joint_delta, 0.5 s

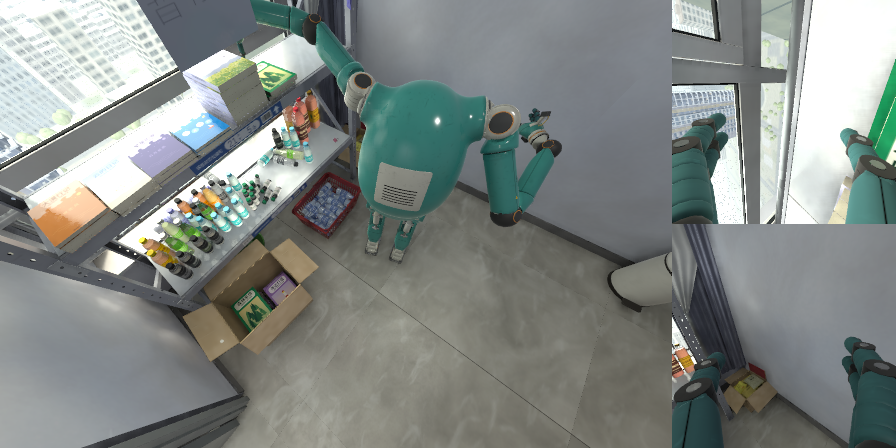R joints -23 24 43 134 107 -47 41, 331 -386 1000, 91 41 -7, 40 -91 -9, 126, tips 0 -75 146, 12 74 147, -12 74 147. L joints 114 70 88 57 -79 -68 -36, 228 914 1194, 21 66 -72, -21 -69 -69, 126, tips 0 72 146, 12 -71 146, -12 -71 147. Torso joints 461. Base. Camera -766 -9 1692, 44 23 -87, 34 -94 -8

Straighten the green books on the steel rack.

L447527556449487501529500t500499500i500500500m500500500 B500500500
